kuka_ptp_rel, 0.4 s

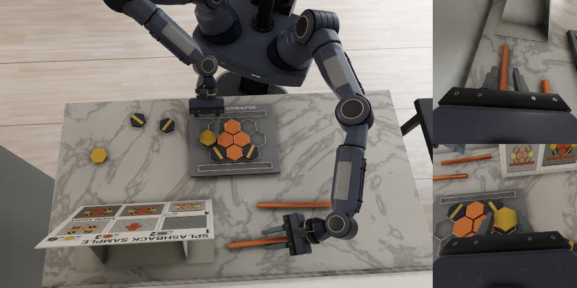R joints 13 53 44 124 38 -48 105, 502 9 70, 71 36 -60, 45 -89 0, 48. L joints 32 74 44 26 -9 70 96, 731 309 54, 40 -67 -62, -86 -52 0, 33. Torso joints 537. Base. Camera 897 208 1091, -34 -15 -93, -41 91 1

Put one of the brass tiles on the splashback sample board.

R: PTP_REL {A1 -0.16, A2 2.30, A3 -0.64, A4 0.26, A5 -2.33, A6 -1.85, A7 1.17}
R: GRIP(38.4)
L: PTP_REL {A1 0.04, A2 -0.04, A3 0.01, A4 0.07, A5 0.01, A6 -0.02, A7 -0.01}
